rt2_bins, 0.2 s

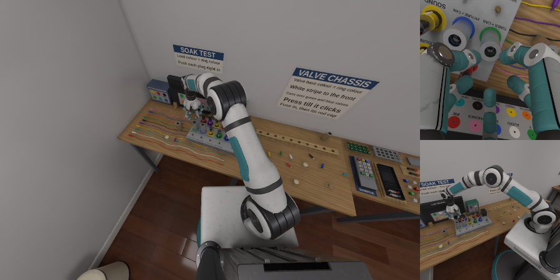R 680 286 205, 0 0 -100, 83 55 0, 46, tips 0 -31 147, 30 -10 147, 19 25 146, -18 25 146, -30 -10 147. Base. Camera 14 187 912, 55 -1 -84, -2 -100 0

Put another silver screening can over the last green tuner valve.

0 128 125 129 129 128 128 181 128 128 128 128 128 128 128 128 128 128 128 128 128 128 128 129 141 128
